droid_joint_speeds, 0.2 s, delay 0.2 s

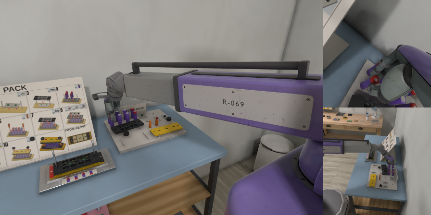R joints -17 82 210 -15 -47 26, 816 210 888, 0 0 -100, 100 -4 0, 14, tips 15 33 123, 24 61 122, 6 62 123, -9 32 78, -18 32 70. Torso joints 691. Base. Camera -9 408 1317, 79 -45 -42, -50 -87 0

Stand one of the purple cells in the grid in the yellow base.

[0.01, 0.04, -0.006, 0.01, -0.03, -0.02, 1.00, 0.002, 0.011, -0.006, -0.004, -0.005, -0.001, 0.000, -0.008, -0.003, 0.000, -0.002, -0.008, 0.003, -0.003, -0.010, 0.000, 0.000, 0.000, 0.00]
